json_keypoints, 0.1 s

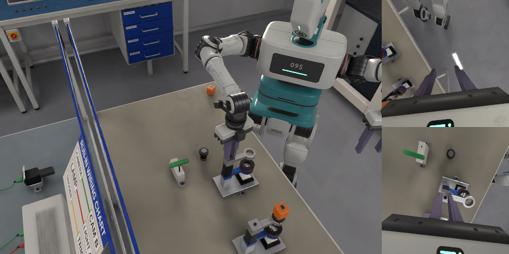R 565 -138 208, 0 0 -100, -80 60 0, 17. L 421 310 290, 0 0 -100, -44 90 0, 60. Base. Camera 1303 -6 1135, -64 -25 -73, -37 93 1
{"right": {"points": [565.1, -137.2, 328.2, 580.2, -148.9, 208.2, 550.5, -126.4, 208.1]}, "left": {"points": [420.6, 309.9, 409.7, 403.0, 345.6, 289.6, 438.1, 273.5, 289.8]}, "base": [0.0, 0.0, 0.000]}

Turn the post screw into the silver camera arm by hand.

{"right": {"points": [564.0, -139.4, 332.2, 579.4, -150.8, 212.3, 549.1, -128.9, 212.1]}, "left": {"points": [420.6, 310.0, 409.7, 403.1, 345.6, 289.6, 438.2, 273.5, 289.8]}}
